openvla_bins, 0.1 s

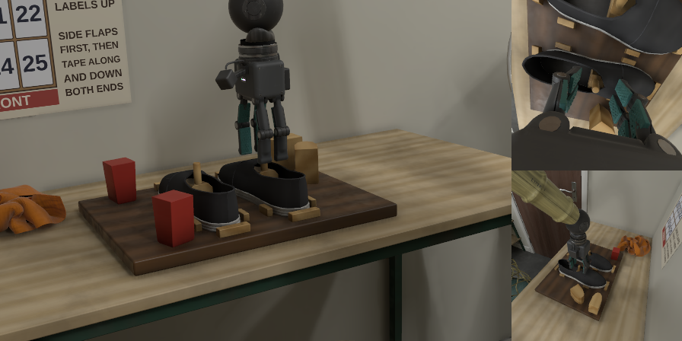R 11 -38 1208, 5 96 28, -44 -23 87, 60. Camera 392, -5 -96 -26

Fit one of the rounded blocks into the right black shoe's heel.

128 120 130 128 129 125 143
